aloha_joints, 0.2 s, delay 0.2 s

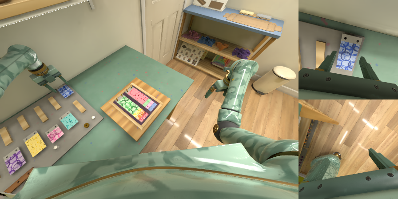R joints 29 14 26 92 113 159 82, 439 -457 15, 0 0 -100, 0 -100 0, 110. L joints 76 44 -68 42 106 -99 71, 580 490 53, 0 0 -100, 71 -71 0, 65. Torso joints 312. Base. Camera 144 -7 532, 51 -6 -86, -11 -99 0
[1.322, 0.775, -1.195, 0.733, 1.845, -1.720, 1.237, 0.59, 0.501, 0.242, 0.458, 1.611, 1.973, 2.778, 1.433, 1.00, 0.312, 0.000, 0.000, 0.000]

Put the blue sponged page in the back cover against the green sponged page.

[1.324, 0.768, -1.195, 0.717, 1.832, -1.709, 1.225, 0.59, 0.501, 0.242, 0.458, 1.611, 1.974, 2.778, 1.433, 1.00, 0.312, 0.000, 0.000, 0.000]
